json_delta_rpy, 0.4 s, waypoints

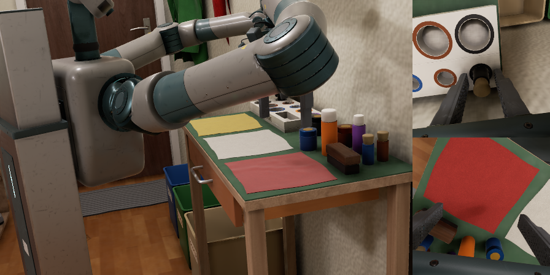R 353 -386 898, 0 0 -100, 0 100 0, 128. L 732 50 834, 20 -7 -98, 35 94 0, 44. Base. Camera -380 -1206 1176, 51 81 -27, 83 -55 -9

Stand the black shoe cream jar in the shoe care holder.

{"right": {"position": {"x": -0.1, "y": 0.0, "z": 0.1}, "rotation": {"roll": -0.1, "pitch": -0.1, "yaw": 0.0}}, "left": {"position": {"x": -9.5, "y": -19.1, "z": 51.8}, "rotation": {"roll": -0.1, "pitch": 0.0, "yaw": -0.7}, "grip": 0.37}}
